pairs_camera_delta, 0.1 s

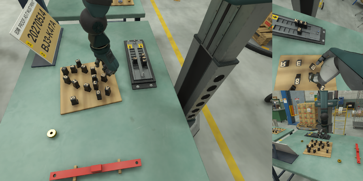R -141 -89 645, -53 25 81, 74 61 29, 22, tips 15 21 124, 15 73 125, 6 43 74. Base. Camera 555, 4 -60 -80

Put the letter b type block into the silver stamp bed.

position x=+0 y=+4 z=+6 rotation rx=-0.1 ry=+0.0 rz=+0.0 grip=+1 thumb thumb_x=+0 thumb_y=+0 thumb_z=+0 middle middle_x=+0 middle_y=+1 middle_z=+0 | base forward=+0 left=+0 turn_left=+0.0
